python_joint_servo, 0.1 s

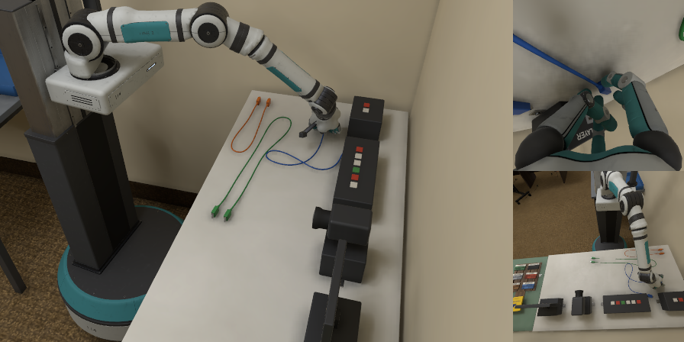R joints -19 78 53 -132 -50 73, 698 378 22, -4 59 -81, -6 80 59, 39, tips 0 28 100, 19 -6 146, 20 28 147, -12 17 147, -19 -6 146. Torso joints 757. Base. Camera 978 -991 1012, -28 70 -66, 93 37 0
arm.servo_j([-0.340, 1.357, 0.923, -2.298, -0.867, 1.271])
arm.gripper.move(0.039)
arm.move_thumb(0.000, 0.028, 0.100)
arm.move_index(0.019, -0.006, 0.146)
arm.move_middle(0.020, 0.028, 0.147)
arm.move_ring(-0.012, 0.017, 0.147)
arm.move_little(-0.019, -0.006, 0.146)
torso.move(0.757)
base.move(0.000, 0.000, 0.000)

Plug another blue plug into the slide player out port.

arm.servo_j([-0.341, 1.360, 0.929, -2.291, -0.859, 1.263])
arm.move_index(0.020, -0.006, 0.147)
arm.move_middle(0.020, 0.028, 0.146)
